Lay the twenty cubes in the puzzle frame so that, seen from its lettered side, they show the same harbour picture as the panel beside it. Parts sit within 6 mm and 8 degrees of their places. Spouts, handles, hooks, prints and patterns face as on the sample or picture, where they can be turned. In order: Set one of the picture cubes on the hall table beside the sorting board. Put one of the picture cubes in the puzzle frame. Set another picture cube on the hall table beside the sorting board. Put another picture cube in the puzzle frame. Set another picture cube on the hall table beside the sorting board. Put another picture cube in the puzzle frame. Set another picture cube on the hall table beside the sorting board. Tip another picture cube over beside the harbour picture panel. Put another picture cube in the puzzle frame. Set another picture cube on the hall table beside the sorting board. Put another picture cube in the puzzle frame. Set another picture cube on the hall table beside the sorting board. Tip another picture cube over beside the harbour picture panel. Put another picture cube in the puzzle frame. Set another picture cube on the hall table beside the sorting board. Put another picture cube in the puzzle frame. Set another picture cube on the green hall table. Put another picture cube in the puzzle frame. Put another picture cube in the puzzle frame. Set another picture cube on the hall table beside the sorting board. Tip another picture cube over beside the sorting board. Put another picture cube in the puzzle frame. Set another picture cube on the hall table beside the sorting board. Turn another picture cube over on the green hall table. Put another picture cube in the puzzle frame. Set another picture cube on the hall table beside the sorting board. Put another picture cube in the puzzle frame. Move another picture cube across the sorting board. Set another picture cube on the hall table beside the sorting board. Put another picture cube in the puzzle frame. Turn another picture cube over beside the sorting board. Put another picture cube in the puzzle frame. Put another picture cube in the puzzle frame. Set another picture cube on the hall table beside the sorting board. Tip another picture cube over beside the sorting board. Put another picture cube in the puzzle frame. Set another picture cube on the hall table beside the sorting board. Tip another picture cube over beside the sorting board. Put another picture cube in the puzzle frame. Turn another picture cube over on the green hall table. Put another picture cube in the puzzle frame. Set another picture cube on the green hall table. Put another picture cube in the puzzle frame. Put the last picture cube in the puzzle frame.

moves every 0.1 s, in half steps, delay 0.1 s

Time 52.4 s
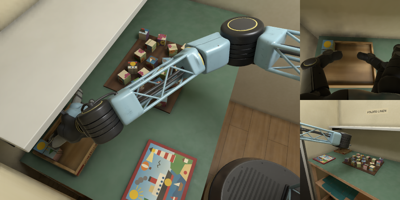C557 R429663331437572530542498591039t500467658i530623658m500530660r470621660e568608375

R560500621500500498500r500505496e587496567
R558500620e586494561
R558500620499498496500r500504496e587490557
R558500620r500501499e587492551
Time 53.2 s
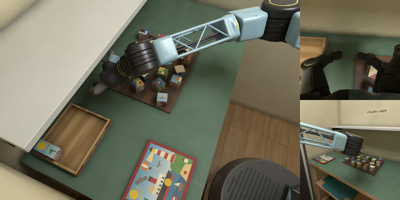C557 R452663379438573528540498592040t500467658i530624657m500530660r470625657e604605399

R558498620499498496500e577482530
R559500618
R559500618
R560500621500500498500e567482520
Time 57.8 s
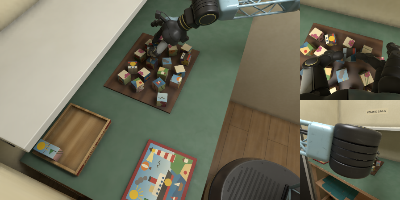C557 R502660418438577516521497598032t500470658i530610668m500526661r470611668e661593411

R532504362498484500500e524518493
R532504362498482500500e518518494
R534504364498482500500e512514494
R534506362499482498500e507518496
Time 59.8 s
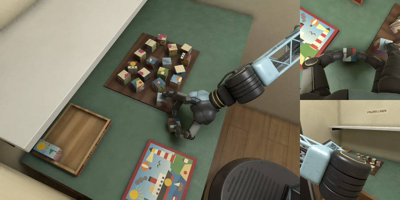C557 R523674338436577495489498599032t500470658i530610668m500526660r470611668e663611406

hold
R500500500
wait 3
R500502500
R500504500t500501500m500499500
Rt500499500m500501500
R500500500
R500486500t500498500m500502500
R500470500500498498500t500498500
R498460500504492484500t500496500i500504497m500505500r500504497e461456518
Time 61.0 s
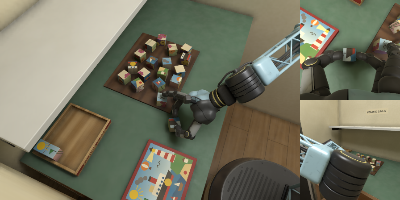C557 R523673338436577494489498599034t500469658i530610668m500527660r470611668e663611406

R496458501505484468500t500499500i500509494m500501500r500509494e431446521
R492470500508476455500i500511492m500501500r500511492e397442519
R492484498512470447500t500501500i500510493r500509493e367418516
R493494496517464444500i500506495r500506495e346396509
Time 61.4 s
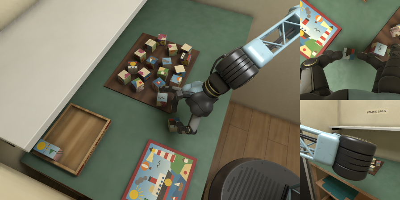C557 R523666338456589492476497597038t500468658i530619662m500529660r470620661e652601409

R491494494521454443500i500504497e340386500
R493496494524444450500i500502498e349400486
R495496495523434464500e383422481
R499498496516426477500r500501499e427450485
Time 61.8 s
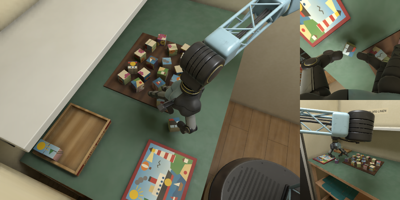C557 R522666337491600498445497583037t500468657i530624658m500529660r470624658e623581410

R503498497506420491500
R502500499496422501500
R504500501484430509500e534470512
R503500503473440510500
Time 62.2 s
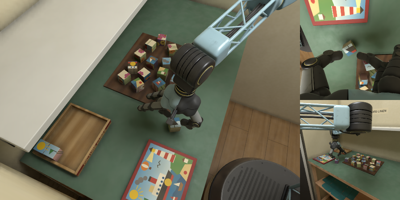C557 R523666336497600497410498543037t500468657i530624657m500529660r470623658e614573408

R503500507462450512500r500502498
R503502507453458510500e579584512
R500504508445462508500
R498504508439464504500e549618493
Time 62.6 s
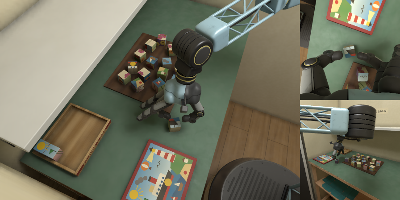C557 R523666337495595469401499510037t500468657i530624657m500529660r470623659e626578411

R499510506442468501500e522606487
R499520504457478498500e501568488
R500526502474486498500
R498518500
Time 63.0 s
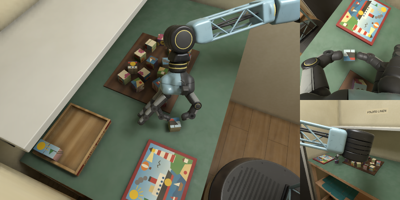C557 R523668337504579439400498491037t500468657i530624657m500529660r470623659e632597409

R500508500496498499500
hold
hold
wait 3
R500510500500498500500
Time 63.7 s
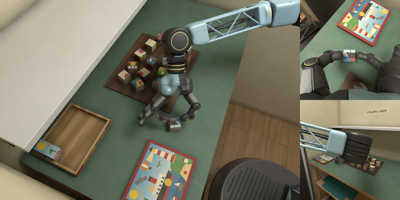C557 R523669337505577436401498489037t500468657i530624657m500529660r470623659e631600408

R500520502500496500500
R500526502
R498522501t500502501m500498500r500502498
R500514500t500505501m500495500
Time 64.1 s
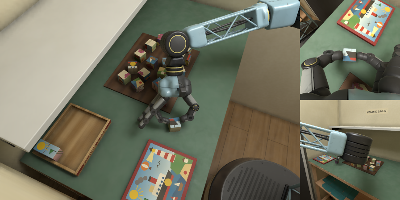C557 R523673337507577436401498487037t500468658i530624657m500529660r470623659e630601408

R500508498t500505500
Rt500501499i500499501m500498499r500501499
Ri500494505m500498498r500499501
R500502500i500493506r500497502
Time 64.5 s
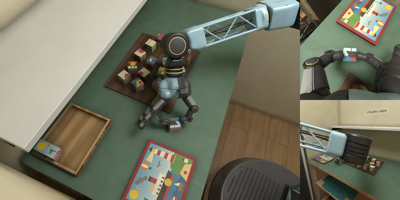C557 R523674337507577436401498487033t500471658i530624657m500527660r470622660e630602408

R500500500i500492506r500497502
R500498500t500502500i500492506r500497502
R500496500i500493505m500498500r500494504
R500496500r500493505
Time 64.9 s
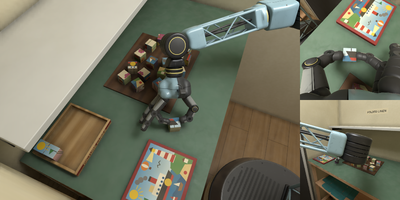C557 R523674337507577436401498487032t500470657i530615665m500526659r470618663e630601408

R500492500i500497502m500498500e502506499
R500480500m500497499
R498464500
R489438495500508500500t500502499r500499501e502468509
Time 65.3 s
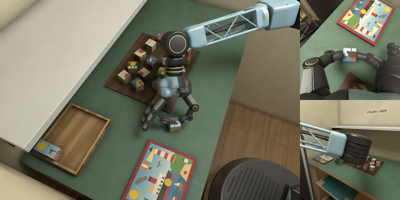C557 R523672337507577436401498487032t500471658i530611667m500526660r470611667e630602408

R472424489500520500500e502466509
R435442479500544500500e499474506
R403472467500564500500e489484502
R392494463498572501500e482492498
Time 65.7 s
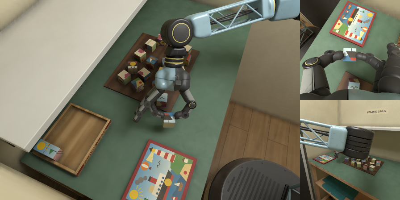C557 R514660334494577437400498508032t500471658i530611667m500526660r470611668e630595409

R398498464498570501500e476484498
R409500469500562502500e469474499
R420500471500554502500e464468498
R428500473499548504500e462462497
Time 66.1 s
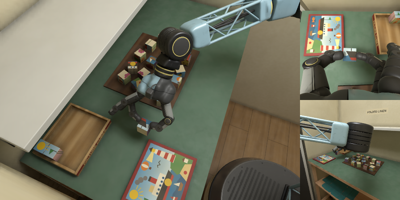C557 R494660328467577446414499550032t500471658i530611667m500526660r470611668e624591409

R434500474499546504500e454460493
R434500474501546502500e451470491
R434500474501544502500e449514482
R436502475500544502500e456556477
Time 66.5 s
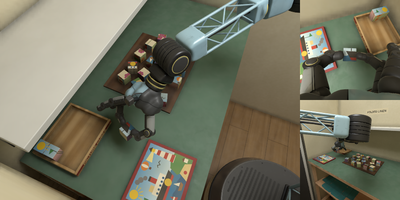C557 R480659323452577459434498575032t500471658i530611667m500526660r470611668e614584407

R434502476500544502500e451566472
R428500475500548502500e436556465
R423500470501550502500e422548457
R421502469502552500500e413546449
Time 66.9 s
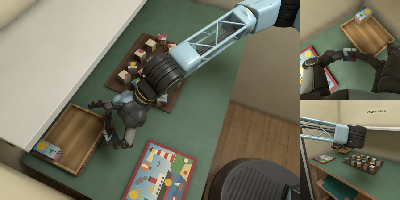C557 R466659318441577475459499591032t500471658i530611667m500526660r470611668e604594402

R417500468502554500500e403544439
R409500467502558500500
R406502464501560502500e383542409
R407502466501560502500e386544400
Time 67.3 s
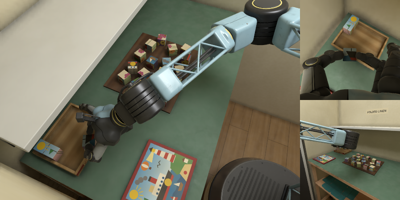C557 R449659313437577498495499600032t500471658i530611667m500526660r470611668e585602390

R415504468502558500500e391534395
R424502472502550500500e402514401
R436500475502542500500e419500414
R458500484503528503500e446498440
